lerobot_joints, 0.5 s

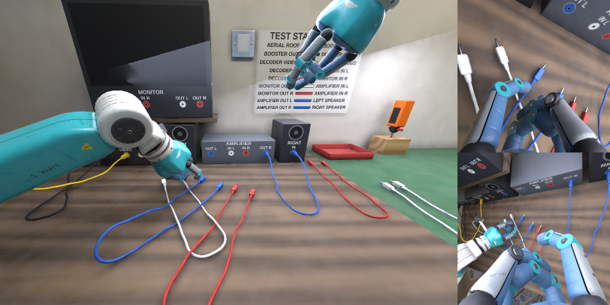R joints 94 69 -75 120 -96 52 36, 487 -128 1083, 48 45 -75, -55 -52 -66, 0, tips 0 17 96, 15 0 123, 0 -16 70, -15 0 123. L joints 40 29 -41 107 -152 77 34, 532 101 864, 58 -28 -76, 69 -32 64, 0, tips 0 -17 96, 15 0 123, 0 16 69, -15 0 123. Torso joints 427. Base. Head 0 20. Camera 170 0 1060, 94 0 -35, 0 -100 0
{"right_j1.pos": 94.2, "right_j2.pos": 69.0, "right_j3.pos": -74.7, "right_j4.pos": 120.0, "right_j5.pos": -96.5, "right_j6.pos": 52.5, "right_j7.pos": 35.6, "right_grip.pos": 0, "right_thumb_x.pos": 0.0, "right_thumb_y.pos": 16.9, "right_thumb_z.pos": 96.5, "right_index_x.pos": 15.4, "right_index_y.pos": 0.0, "right_index_z.pos": 123.1, "right_middle_x.pos": 0.0, "right_middle_y.pos": -16.4, "right_middle_z.pos": 69.6, "right_ring_x.pos": -15.1, "right_ring_y.pos": 0.0, "right_ring_z.pos": 123.1, "left_j1.pos": 40.4, "left_j2.pos": 29.0, "left_j3.pos": -40.9, "left_j4.pos": 106.8, "left_j5.pos": -151.9, "left_j6.pos": 76.8, "left_j7.pos": 34.0, "left_grip.pos": 0, "left_thumb_x.pos": 0.0, "left_thumb_y.pos": -17.1, "left_thumb_z.pos": 96.2, "left_index_x.pos": 15.0, "left_index_y.pos": 0.0, "left_index_z.pos": 123.1, "left_middle_x.pos": 0.0, "left_middle_y.pos": 16.3, "left_middle_z.pos": 69.0, "left_ring_x.pos": -14.9, "left_ring_y.pos": 0.0, "left_ring_z.pos": 122.8, "t1.pos": 426.9, "forward.pos": 0.0, "left.pos": 0.0, "turn_left.pos": 0.0, "pan.pos": 0.1, "tilt.pos": 20.1}

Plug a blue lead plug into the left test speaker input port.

{"right_j1.pos": 94.2, "right_j2.pos": 69.0, "right_j3.pos": -74.7, "right_j4.pos": 120.0, "right_j5.pos": -96.5, "right_j6.pos": 52.5, "right_j7.pos": 35.5, "right_grip.pos": 0, "right_thumb_x.pos": 0.0, "right_thumb_y.pos": 23.7, "right_thumb_z.pos": 85.3, "right_index_x.pos": 15.3, "right_index_y.pos": 0.0, "right_index_z.pos": 123.1, "right_middle_x.pos": 0.0, "right_middle_y.pos": -17.1, "right_middle_z.pos": 78.8, "right_ring_x.pos": -15.0, "right_ring_y.pos": 0.0, "right_ring_z.pos": 123.1, "left_j1.pos": 40.6, "left_j2.pos": 28.6, "left_j3.pos": -41.2, "left_j4.pos": 106.0, "left_j5.pos": -152.1, "left_j6.pos": 76.4, "left_j7.pos": 33.9, "left_grip.pos": 0, "left_thumb_x.pos": 0.0, "left_thumb_y.pos": -23.2, "left_thumb_z.pos": 85.0, "left_index_x.pos": 14.9, "left_index_y.pos": 0.0, "left_index_z.pos": 123.1, "left_middle_x.pos": 0.0, "left_middle_y.pos": 16.9, "left_middle_z.pos": 78.2, "left_ring_x.pos": -14.8, "left_ring_y.pos": 0.0, "left_ring_z.pos": 122.9, "t1.pos": 426.9, "forward.pos": 0.1, "left.pos": 0.0, "turn_left.pos": 0.0, "pan.pos": 0.1, "tilt.pos": 20.1}
